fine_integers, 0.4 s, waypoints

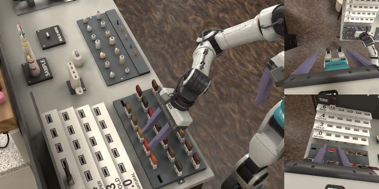R 494 -292 903, 53 -10 -84, -18 -98 0, 43. L 372 12 1297, 0 0 -100, 0 -100 0, 128. Camera 869 206 1991, -33 -48 -81, -83 56 1
49432,-29225,90258,29494,-2713,8714,4283,37237,1245,129741,31409,5,-21,12800

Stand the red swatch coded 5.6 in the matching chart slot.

43200,-28662,88727,29532,-2706,8498,4283,37225,1225,129742,31418,0,2,12800
